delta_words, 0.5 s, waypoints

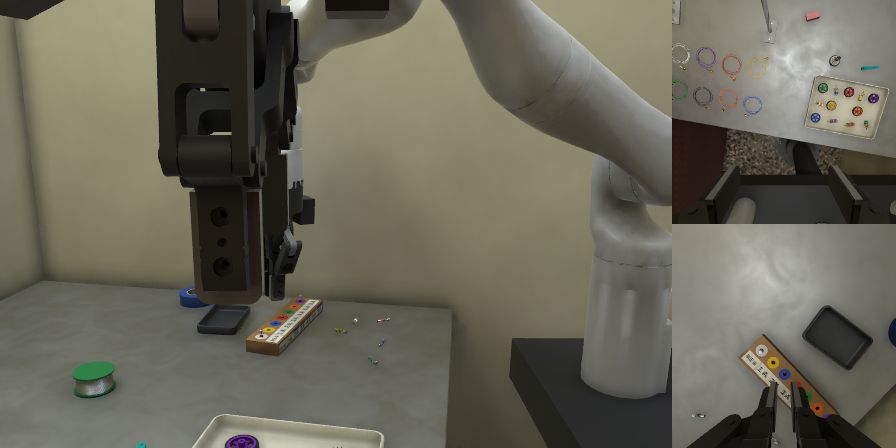R -88 284 833, -4 100 -2, -48 0 88, 14. L -34 61 239, 0 100 0, 1 0 100, 85. Camera 368, 0 23 97, 100 0 0

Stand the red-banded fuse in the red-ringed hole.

R left 12 down 12 near 37 tipaway 1 ccw 35 tipright 1 L right 0
